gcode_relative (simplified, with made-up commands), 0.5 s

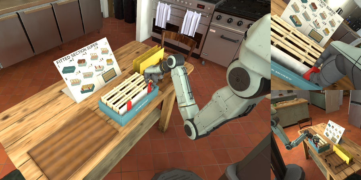R 569 79 144, 3 1 -100, 89 46 3, 3, tips 19 40 148, 21 71 150, 8 54 76, -13 51 67. Base. Camera -170 447 871, 68 -25 -69, -32 -95 2

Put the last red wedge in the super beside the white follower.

G91 G1 X0.0 Y-0.1 Z-11.0 A0.0 B0.0 C0.0 S0.0
M100 (thumb) -1.0 -7.2 2.2
M100 (index) -1.4 8.4 2.7
